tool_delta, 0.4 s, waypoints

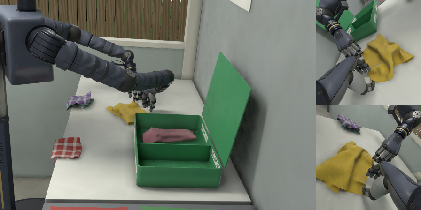R 15 785 1799, 0 100 0, -58 0 82, 37, tips 16 24 123, 21 74 125, 4 77 124, -12 78 122, -27 80 109. L -73 785 1924, 0 100 0, -55 0 83, 39, tips 15 -22 124, 21 -75 125, 4 -77 125, -13 -78 121, -27 -80 109. Base. Camera 832, 3 39 92, 100 -8 0

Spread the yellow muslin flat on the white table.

R497505531500499496509t499492501i500503501m500500501r500500500l500500500 L498498530499499500507t500505500i500497500m500499500r500500500l500500500 B500500500
